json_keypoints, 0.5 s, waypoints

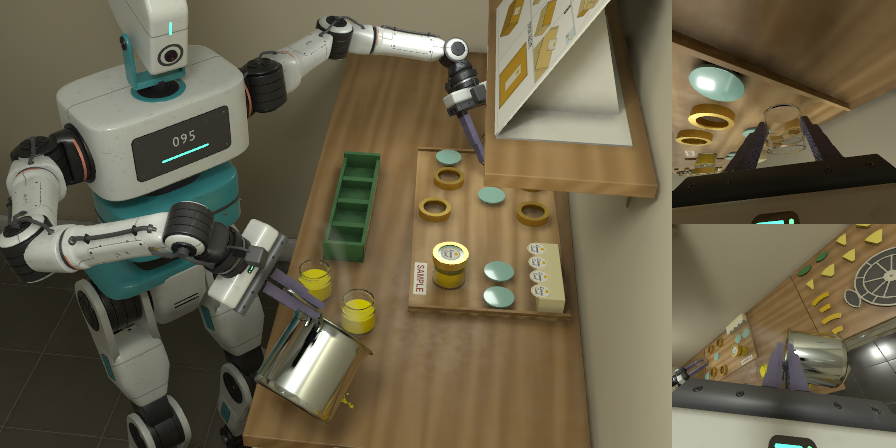R 626 -53 305, 23 62 -75, 20 -79 -59, 6. L 232 764 51, 70 -7 -71, 9 100 0, 65. Base. Camera 1497 -656 1290, -63 47 -61, 61 80 -1
{"right": {"points": [598.6, -127.5, 395.6, 623.4, -43.1, 313.0, 628.6, -63.4, 297.9]}, "left": {"points": [148.2, 772.2, 136.3, 236.1, 806.7, 50.9, 228.4, 722.1, 51.1]}, "base": [0.0, 0.0, 0.000]}

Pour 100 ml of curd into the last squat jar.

{"right": {"points": [598.3, -128.0, 397.7, 623.8, -45.8, 313.5, 627.9, -61.5, 301.8]}, "left": {"points": [198.3, 680.1, 165.9, 288.6, 701.0, 80.9, 274.6, 627.2, 81.1]}, "base": [-0.2, 0.0, 0.000]}
